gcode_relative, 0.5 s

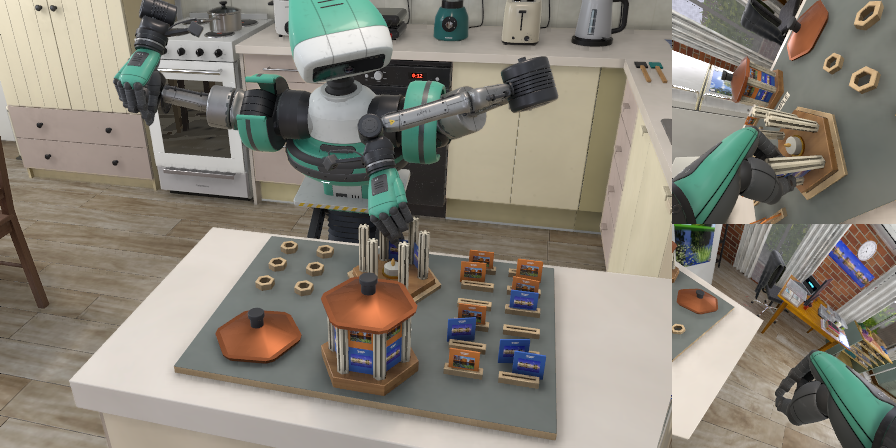R 399 -325 287, 0 0 -100, 99 -12 0, 0, tips 13 40 123, 18 51 125, 6 44 68, -10 41 60, -22 40 55. L 439 211 85, -10 42 -90, -99 -6 9, 0, tips 15 -34 125, 17 -53 126, 6 -44 65, -10 -42 58, -22 -40 53. Base. Camera 1543 412 718, -85 -25 -47, -27 96 -3

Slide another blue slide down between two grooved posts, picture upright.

T2 G91 G1 X0.2 Y-0.2 Z1.5 A0.0 B0.0 C0.0 S4.3
T2 M100 (thumb) -0.1 -0.8 -0.1
T2 M100 (index) -1.1 -4.3 -0.5
T2 M100 (middle) 0.0 0.2 7.1
T2 M100 (ring) 0.1 -0.7 4.5
T2 M100 (little) -0.7 -0.4 3.6
